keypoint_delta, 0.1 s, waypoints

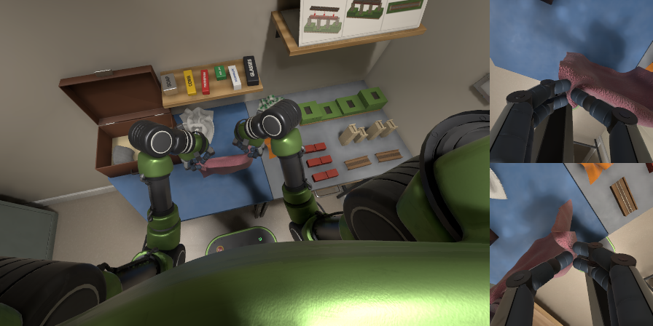R 12 602 316, -1 100 5, 95 3 -32, 0, tips 0 -7 141, 12 10 145, -12 8 144. L -146 606 276, -2 100 4, 88 -1 48, 0, tips 0 8 141, 12 -9 144, -12 -10 144. Base. Camera 869, 0 91 41, 100 0 0

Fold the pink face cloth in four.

R500500500t500517491i500483492m500485493 L500500500505500502497500498t500483490i500515493m500515493 B500500500
